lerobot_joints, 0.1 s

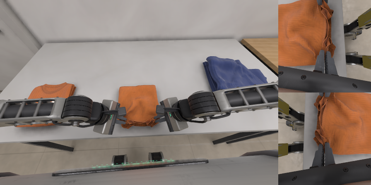R joints 68 58 -106 142 -136 54 -11, 268 -96 843, 17 42 -89, 94 19 27, 4. L joints 55 49 -90 138 -134 63 -18, 271 54 843, 14 -43 -89, -92 27 -27, 5. Torso joints 411. Base. Head -4 55. Camera 112 -5 1273, 57 -4 -82, -7 -100 0
{"right_j1.pos": 68.2, "right_j2.pos": 57.9, "right_j3.pos": -105.9, "right_j4.pos": 141.6, "right_j5.pos": -136.3, "right_j6.pos": 54.0, "right_j7.pos": -11.2, "right_grip.pos": 4, "left_j1.pos": 55.0, "left_j2.pos": 48.7, "left_j3.pos": -90.3, "left_j4.pos": 137.9, "left_j5.pos": -133.9, "left_j6.pos": 63.5, "left_j7.pos": -17.7, "left_grip.pos": 4, "t1.pos": 411.1, "forward.pos": 0.0, "left.pos": 0.0, "turn_left.pos": 0.0, "pan.pos": -4.0, "tilt.pos": 54.9}

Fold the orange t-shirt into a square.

{"right_j1.pos": 68.2, "right_j2.pos": 57.9, "right_j3.pos": -105.9, "right_j4.pos": 141.6, "right_j5.pos": -136.3, "right_j6.pos": 54.0, "right_j7.pos": -11.2, "right_grip.pos": 22, "left_j1.pos": 55.0, "left_j2.pos": 48.7, "left_j3.pos": -90.3, "left_j4.pos": 137.9, "left_j5.pos": -133.9, "left_j6.pos": 63.5, "left_j7.pos": -17.8, "left_grip.pos": 21, "t1.pos": 411.1, "forward.pos": 0.0, "left.pos": 0.0, "turn_left.pos": 0.0, "pan.pos": -4.0, "tilt.pos": 54.8}
